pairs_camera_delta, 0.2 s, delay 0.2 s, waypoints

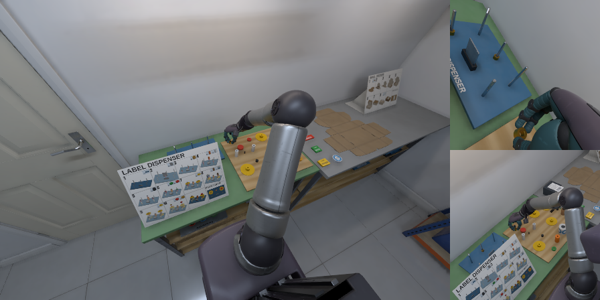R 33 -53 909, 1 66 75, -81 -44 40, 11, tips 15 33 124, 24 58 125, 6 60 125, -10 43 56, -22 41 51. Base. Camera 763, 0 -67 -75

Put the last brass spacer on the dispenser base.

position x=-52 y=+6 z=-11 rotation rx=-0.1 ry=-13.3 rz=-14.7 grip=-11 thumb thumb_x=+0 thumb_y=+7 thumb_z=-2 index index_x=-1 index_y=-3 index_z=-1 middle middle_x=+0 middle_y=-4 middle_z=-2 ring ring_x=+1 ring_y=-1 ring_z=+0 little little_x=+1 little_y=-2 little_z=+2 | base forward=+1 left=+0 turn_left=+0.0
